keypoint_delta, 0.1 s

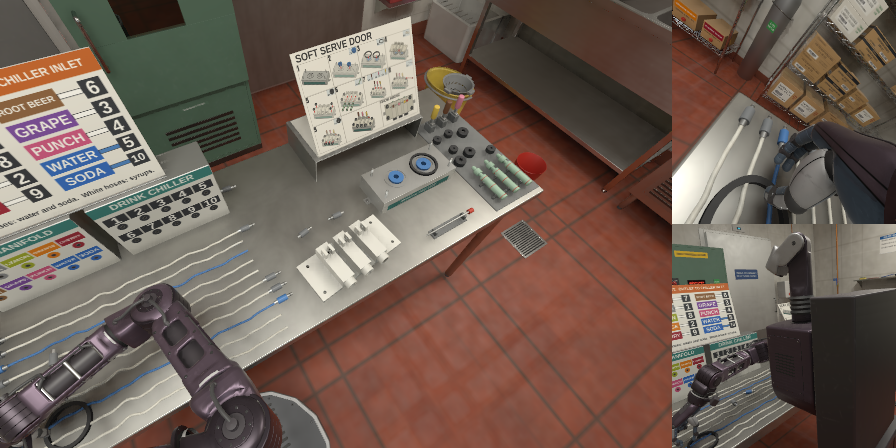R -606 841 -33, 0 100 1, -96 0 -29, 24, tips 13 21 105, 20 58 105, 6 58 105, -9 34 55, -18 33 50. Base. Camera 1703, 3 86 52, 100 -4 0

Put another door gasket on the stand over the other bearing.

R497519508505500499496500497t500500500l500500500 B500500500
